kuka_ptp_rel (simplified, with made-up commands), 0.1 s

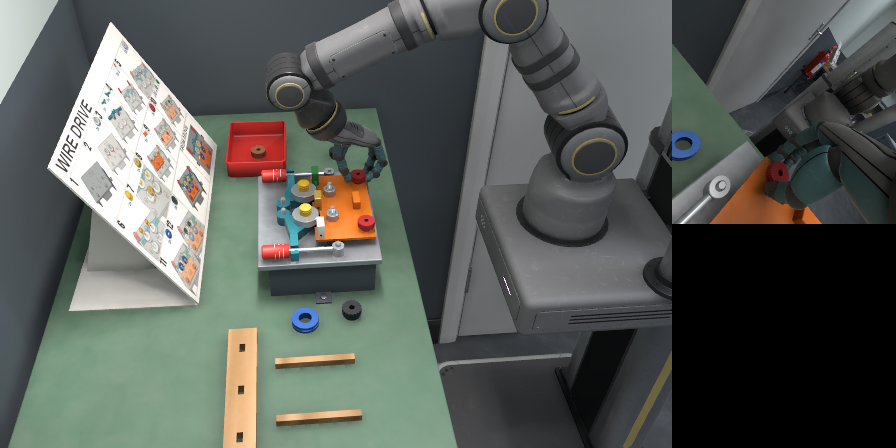R joints 5 28 3 89 -7 100 173, 400 -45 923, 0 -1 -100, -99 -12 0, 18, tips 10 23 104, 21 53 105, 6 55 105. Torso joints 485. Base. Camera 507 832 1583, -6 -75 -66, -100 8 0

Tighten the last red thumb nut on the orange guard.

PTP_REL {A1 -0.08, A2 -0.02, A3 -0.10, A4 0.02, A5 0.03, A6 -0.01, A7 -0.03}
GRIP(19.3)
